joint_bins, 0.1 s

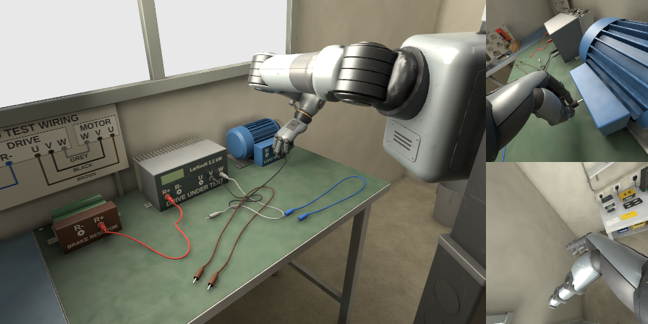R joints 6 86 51 121 -99 92 -56, 450 -306 566, 76 52 -39, 42 -85 -32, 96, tips 17 -13 122, 29 106 123, 6 107 125, -18 107 121. L joints 74 45 -89 68 -107 100 -13, 560 246 52, 16 9 -98, 55 -83 1, 6, tips 18 -36 123, 25 -60 124, 6 -58 123, -14 -42 56. Torso joints 674. Base. Camera -474 517 566, 88 -11 -46, -14 -99 -3

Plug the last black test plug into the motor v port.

128 128 128 128 128 128 128 255 128 128 128 128 128 128 128 128 128 128 128 128 128 128 128 126 128 128 126 0 128 128 128 128 128 128 128 128 128 128 128 128 128 128 128 128
